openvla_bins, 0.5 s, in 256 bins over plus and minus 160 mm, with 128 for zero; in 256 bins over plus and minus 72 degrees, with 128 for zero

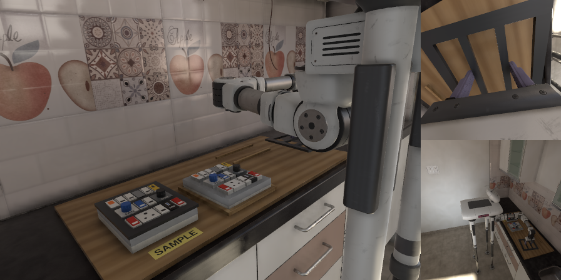R 362 -10 1080, 7 96 26, 54 19 -82, 76. Base. Camera 1219, -7 -96 -27

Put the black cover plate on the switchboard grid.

53 124 65 128 124 127 148 128 128 128
